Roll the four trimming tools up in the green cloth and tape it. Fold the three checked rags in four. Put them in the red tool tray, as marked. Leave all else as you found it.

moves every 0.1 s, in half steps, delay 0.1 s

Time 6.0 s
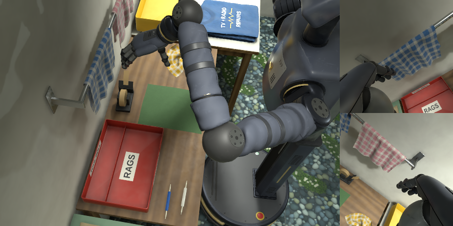C557 R536675524500600500401500510096t515488623i521606624m504606625r487607622l472604602e609674565 L489681410500600500599500490096t515512623i521394624m504394625r487393622l472396602e535664336

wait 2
R497502496498500500500
R494506493496500501500
R492510489492498502500
R491512486488498500500
R488516480486498501500
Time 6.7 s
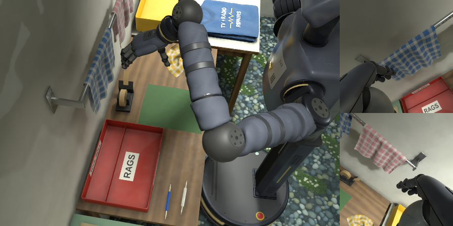C557 R535676523499600497400499510096t515488623i521606624m504606625r487607622l472604602e608675566 L489681410500600500599500490096t515512623i521394624m504394625r487393622l472396602e535664336

R485520475482498502500
R482524471478500500500
R481524467475500499500
R480526463471500500500
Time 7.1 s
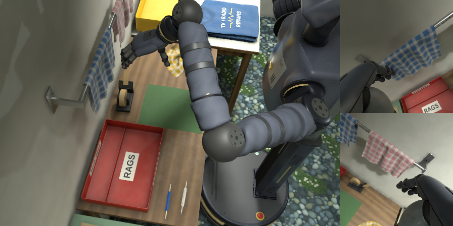C557 R532681516499598482400501509096t515488623i521606624m504606625r487607622l472604602e608678566 L489681410500600500599500490096t515512623i521394624m504394625r487393622l472396602e535664336

R479528459467500500500
R481528457463502499500e499526504
R483526455459504498500e499530504
R483526455456506497500
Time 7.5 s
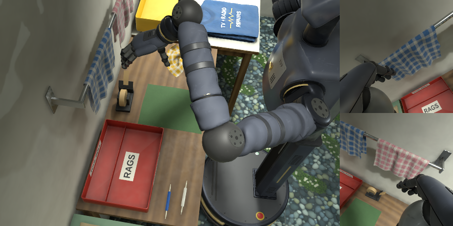C557 R528685508499592462400503509096t515488623i521606624m504606625r487607622l472604602e608681567 L489681410500600500599500490096t515512623i521394624m504394625r487393622l472396602e535664336

R485524454452506495500
R485520454447508492500
R485518456445512491500
R486514460443516489500
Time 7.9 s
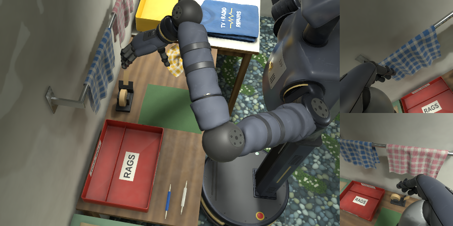C557 R524690495500570429401512512096t515488623i521606624m504606625r487607622l472604602e610687568 L489681410500600500599500490096t515512623i521394624m504394625r487393622l472396602e535665336

R485510468440518486500
R485508475438520484500
R482506483435524483500
R482506493435526481500
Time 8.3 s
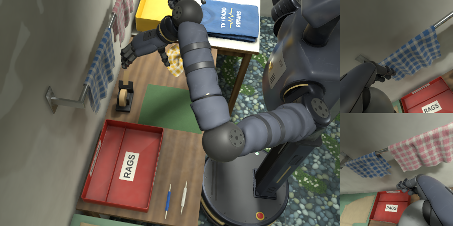C557 R521691488496538408405526515096t515488623i521606624m504606625r487607622l472604602e613691568 L489681410500600500599500490096t515512623i521394624m504394625r487393622l472396602e535665336

R481506506432528479500
R479508518432532477500
R478512531432536475500
R477514537431536473500e524504499
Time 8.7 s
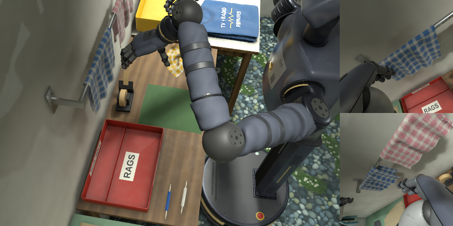C557 R515691490474487404416552516096t515488623i521606624m504606625r487607622l472604602e620695568 L489681410500600500599500490096t515512623i521394624m504394625r487393622l472396602e535665336

R478518541431536473500e518490498 Le502496498
R479522539433534471500e510488500 Le502498498
R477528539428532466500
R474532534421530463500
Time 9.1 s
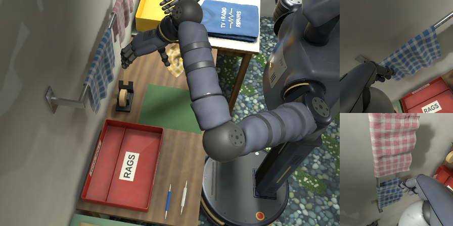C557 R511692497452458423428569507096t515488623i521606624m504606625r487607622l472604602e622694568 L489681410500600500599500490096t515512623i521394624m504394625r487393622l472396602e536664336

R477530519426522466500
R479526506428514468500
R480530500428512466500e470518502
R481534498425510464500e467520500
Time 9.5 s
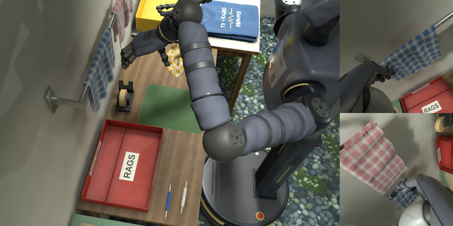C557 R504697503428441463447581475096t515488623i521606624m504606625r487607622l472604602e619695568 L489681410500600500599500490096t515512623i521394624m504394625r487393622l472396602e536664336

R483540497423510465500e475538499 Le498504502
R488544500423514465500e479544496
R491560506410518457500e485560495
R495576513396524452500e490572492
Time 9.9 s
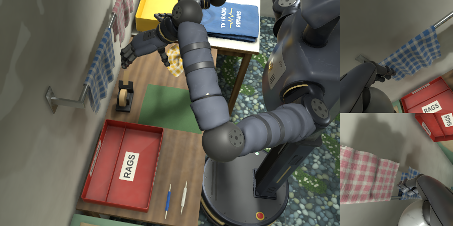C557 R501703504415448492461572444096t515488623i521606624m504606625r487607622l472604602e614699568 L489681410500600500599500490096t515512623i521394624m504394625r487393622l472396602e535665336

R500588520392528449500e500576490
R507590523398530451500e508570488
R515578522418528459500e514554489
R518568519430526465500e516544489
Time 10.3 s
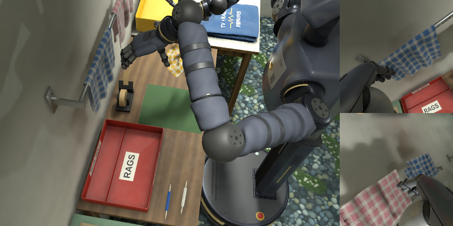C557 R500720508406486532465533412096t515488623i521606624m504606625r487607622l472604602e613712566 L489682410500600500599500490096t515512623i521394624m504394625r487393622l472396602e535665336

R524572520432528465500e522544487
R531572520434530466500e527542484
R537570519436532468500e531538483
R541568520440534467500e536532485
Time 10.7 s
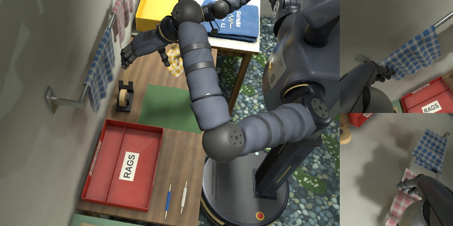C557 R505737513417530546451498413096t515488623i521606624m504606625r487607622l472604602e618721564 L489681410500600500599500490096t515512623i521394624m504394625r487393622l472396602e535665336

R545566521445534468500e538528484
R547562521447536470500
R549558521449536472500
R551554520454536475500
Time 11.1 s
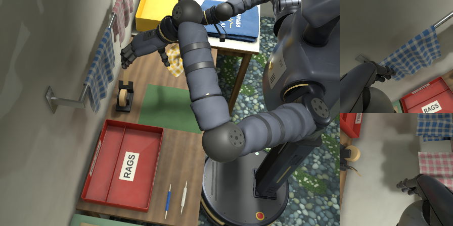C557 R515753518440567543428478434096t515488623i521606624m504606625r487607622l472604602e626727561 L489682410500600500599500490096t515512623i521394624m504394625r487393622l472396602e535665336

R553550518458536476500
R555546518462534475500e540508486
R553540518467532476500e539498490
R550536516469532478500e536498489
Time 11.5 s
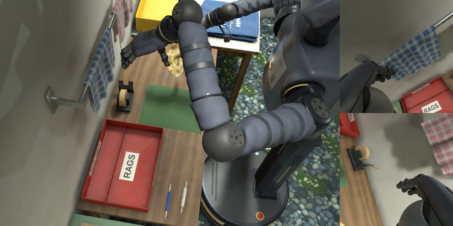C557 R528765521464588530410476463096t515488623i521606624m504606625r487607622l472604602e635731557 L489681410500600500599500490096t515512623i521394624m504394625r487393622l472396602e535665336

R550532514472532481500e536498487
R547528513476530482500e534498489
R545524511478526484500e530496488
R539520512481524486500e527494491
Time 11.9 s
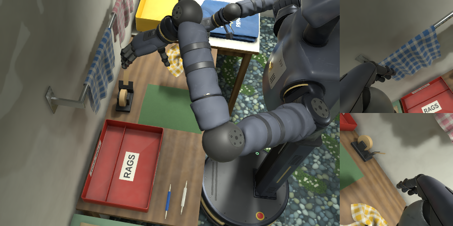C557 R539772524483597516402485489096t515488623i521606624m504606625r487607622l472604602e644730554 L489682410500600500599500490096t515512623i521394624m504394625r487393622l472396602e535665336

R537516511485522487500e525494491
R533514510487518488500e521494492
R528512509490516490500e517494494
R524510505490514492500e513494495
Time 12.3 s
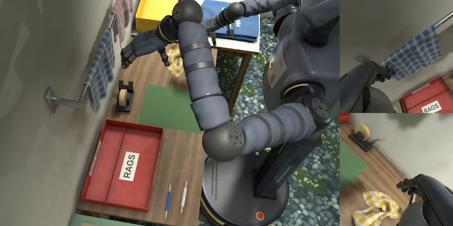C557 R547776526494600506400494506096t515488623i521606624m504606625r487607622l472604602e649729552 L489681410500600500599500490096t515512623i521394624m504394625r487393622l472396602e535664336

R517506505493510493500e511496496
R513504503495508495500e507496496
R509502502
hold
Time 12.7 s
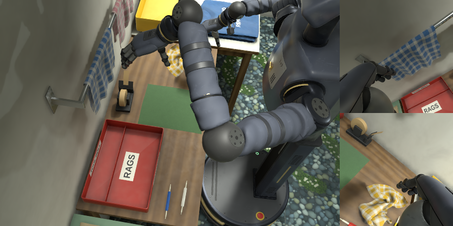C557 R552778527500600500401500515096t515488623i521606624m504606625r487607622l472604602e652728551 L489681410500600500599500490096t515512623i521394624m504394625r487393622l472396602e535664336

hold
hold
R500502500m500499500r500499500 L501508494r500501500
R500506500m500499500r500497500l500498501 L501522485r500503500l500502501
R502510500t500508502i500496501m500498500r500498500 L501542473t500492502i500504501m500502500
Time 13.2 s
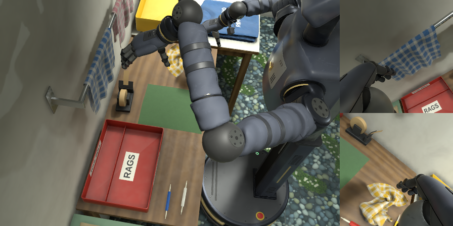C557 R552778527500600500401500515096t515488623i521606624m504606625r487606622l472604602e652728551 L489682410500600500599500490096t515512623i521394624m504394625r487393622l472396602e536665336

R504514497t500503501i500497501m500497500r500497500 L500560461500502500500t500497501i500503501m500503500r500503500
R504518497t500503501i500497501m500499500r500497500l500498501 L503576453t500497501i500503501m500501500r500503500l500502501
R504520499t500510502i500494502m500497501r500495500l500496502 L504588448t500490502i500506502m500502501r500505500l500504502
R506520499t500503500i500496500m500497500r500497500l500501500 L506592448500502500500t500497500i500504500m500503500r500503500l500499500
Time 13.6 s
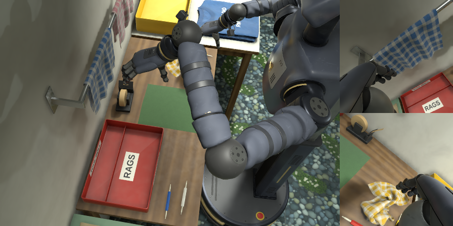C557 R553781527500600500401500515096t515492624i521603625m504604625r488602622l472602603e653729550 L489694403500600500599500489096t515508624i521397625m504396625r488398622l472398603e538673327

R506522499t500502500i500497500m500496500r500495500l500497502 L510590451t500498500i500503500m500504500r500505500l500503502e538546443
R504522501t500500499i500501499m500496500l500496502 L513590453500502500500t500500499i500499499m500504500l500503502e540544447
R504520501t500502499i500500498m500495500r500495500l501493503 L513590454t500498499i500500498m500505500r500505500e541544451
R504520499t500503500i500498498l501497501 L513590454500502500500t500497500i500502498l501504502e544540454
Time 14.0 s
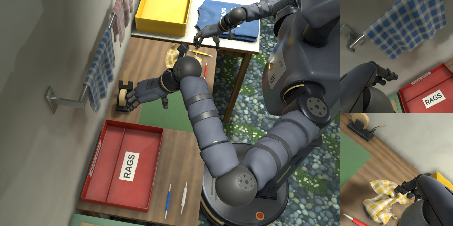C557 R554785527500600500401500515085t515497625i521594627m504599626r488597622l472598606e654731548 L491713392500600500599500488086t515503625i521406627m504400626r488403622l472401605e545683315

R506522499t500504500i500496498m500496500r500495500l500498501 L516590456t500496500i500504498m500504500r500505500l501504502
R506522499t500505500i500499499m500495500l500497501 L516590460500502500500t500496500i500501499m500505500l500504502
R506522499i500496500m500495500r500495500l500495502 L519590463t500496500i500504500r500505500l500504502
R504520499t500503500i500495500m500495500 L519590463500502500500t500496500i500504500m500505500l500504501
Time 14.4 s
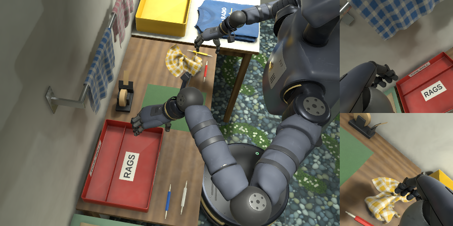C557 R555790527500600500401500515076t515502625i521592625m504594626r488591622l472594607e656732547 L494733383500600500599500486077t515498625i521408625m504405626r488409622l472406608e554692307

R504520499t500504500i500495500m500495500r500495500l500495501 L521592465t500496500i500505500m500505500r500505500l500504501
R504522499i500496500m500495500 L526592466500502500500i500504500m500505500l500503501
R504522499t500504500i500495500m500495500r500495500l500495500 L530590465t500497500i500505500m500505500r500505500l500504500
R504520501t500504500m500495500r500496500 L532590467500502500500t500496500i500504500m500505500
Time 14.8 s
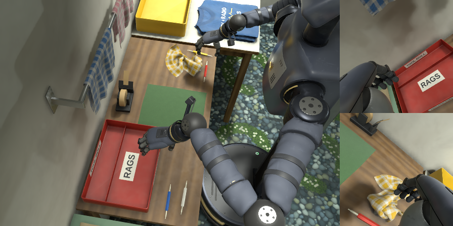C557 R555794526500600500401500515065t515506625i521586625m504587626r488586622l473587609e656734545 L499752375500600500599500485066t515494625i521413625m504412625r488414622l472411609e564698301

R506520501t500504500i500495500m500495500r500495500l500496500 L534590469i500505500m500505500r500505500l500504500
R506522499t500504500i500496500m500495500e502504498 L536590468500502500500t500496500m500505500l500503500
R504522499t500504500i500495500m500495500r500495500l500495500e500504498 L538590468t500496500i500505500m500505500r500505500l500505500e531508490
R504522499t500504500i500496500m500495500 L541590469500502500500t500496500m500505500
